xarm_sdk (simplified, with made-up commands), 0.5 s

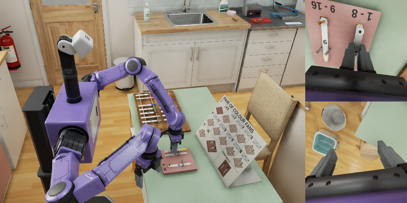R 383 -317 1052, 0 0 -100, 68 74 0, 94. L 523 31 860, -1 0 -100, -15 99 0, 13. Base. Camera 372 -1055 1910, 3 83 -56, 100 -3 1
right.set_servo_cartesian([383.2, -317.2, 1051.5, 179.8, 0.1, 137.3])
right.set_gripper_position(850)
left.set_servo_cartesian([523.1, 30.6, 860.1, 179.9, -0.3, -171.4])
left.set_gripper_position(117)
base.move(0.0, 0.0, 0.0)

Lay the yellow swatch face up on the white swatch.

right.set_servo_cartesian([383.0, -316.6, 1051.9, 179.8, 0.1, 137.3])
left.set_servo_cartesian([523.2, 31.4, 834.0, 180.0, -0.3, -171.4])
left.set_gripper_position(1)
base.move(0.1, 0.0, 0.0)
